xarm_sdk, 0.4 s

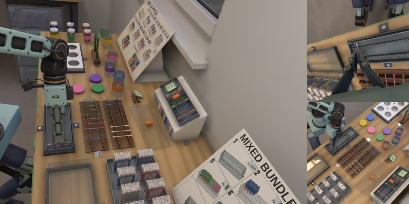R 298 -19 45, 10 -32 -94, -25 91 -34, 7. Camera 480 -592 701, 13 77 -63, 98 -2 18
arm.set_servo_cartesian([297.8, -19.4, 44.7, -160.4, 0.3, -164.3])
arm.set_gripper_position(42)

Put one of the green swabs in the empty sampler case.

arm.set_servo_cartesian([311.1, 8.7, 60.8, -160.4, 0.3, -164.3])
arm.set_gripper_position(73)
